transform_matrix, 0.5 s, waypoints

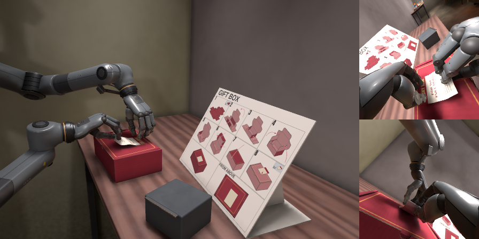R 554 -27 119, 78 2 -63, 63 -7 78, 0, tips 17 41 123, 24 52 125, 6 55 124, -13 48 120. L 635 -18 107, 0 4 -100, -38 92 4, 21, tips 17 -28 123, 25 -65 124, 6 -65 124, -14 -66 121. Base. Camera 337 -851 429, 47 83 -29, 87 -49 2
right matrix: 0.030 0.627 0.778 0.554 0.997 -0.074 0.021 -0.027 0.070 0.775 -0.628 0.119; gripper: 0.000; thumb: 0.017 0.041 0.123; index: 0.024 0.052 0.125; middle: 0.006 0.055 0.124; ring: -0.013 0.048 0.120
left matrix: -0.925 -0.380 -0.001 0.635 -0.380 0.924 0.040 -0.018 -0.015 0.038 -0.999 0.107; gripper: 0.021; thumb: 0.017 -0.028 0.123; index: 0.025 -0.065 0.124; middle: 0.006 -0.065 0.124; ring: -0.014 -0.066 0.121
base: 0.000 0.000 0.000

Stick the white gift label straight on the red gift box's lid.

right matrix: 0.031 0.627 0.778 0.554 0.997 -0.074 0.020 -0.026 0.070 0.775 -0.628 0.119; thumb: 0.019 0.052 0.119; index: 0.023 0.043 0.121; middle: 0.006 0.050 0.122; ring: -0.013 0.049 0.120
left matrix: -0.925 -0.381 0.004 0.635 -0.380 0.924 0.037 -0.020 -0.017 0.033 -0.999 0.088; middle: 0.006 -0.065 0.125
